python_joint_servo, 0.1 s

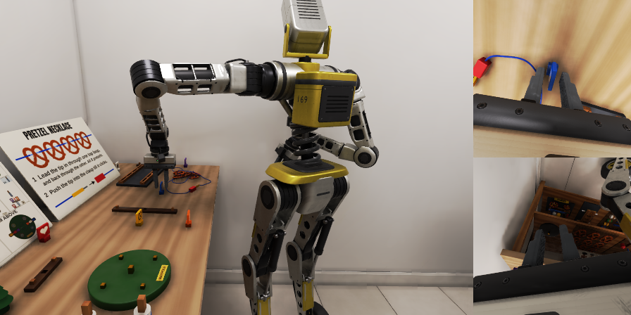R joints -23 15 -26 133 14 -81 121, 250 -74 819, 25 37 -89, -97 6 -25, 25. L joints 85 91 -126 108 76 -51 -1, 272 458 818, 0 0 -100, 37 93 0, 26. Torso joints 468. Base. Camera -699 646 1208, 85 -45 -27, -46 -89 4
right.servo_j([-0.407, 0.265, -0.445, 2.317, 0.248, -1.416, 2.120])
right.gripper.move(0.025)
left.servo_j([1.482, 1.596, -2.192, 1.878, 1.321, -0.899, -0.012])
left.gripper.move(0.026)
torso.move(0.468)
base.move(0.000, 0.000, 0.000)

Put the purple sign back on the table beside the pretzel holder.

left.servo_j([1.506, 1.644, -2.146, 1.920, 1.329, -0.973, -0.031])
